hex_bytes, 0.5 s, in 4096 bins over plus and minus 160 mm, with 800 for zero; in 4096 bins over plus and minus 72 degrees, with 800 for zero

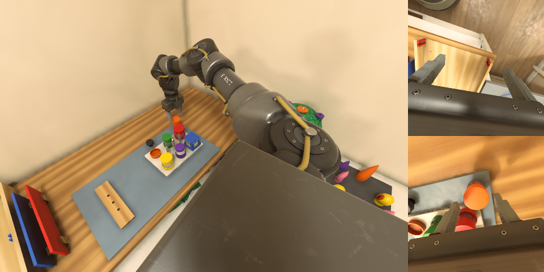R -158 566 661, 0 100 0, 65 0 76, 64. L -508 377 -299, 0 100 0, -58 0 -81, 110. Base. Head -54 48. Camera 1457, 0 74 67, 100 0 0

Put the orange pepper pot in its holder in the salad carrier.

8018038E38008008006A4800800800800800800000800800800800800
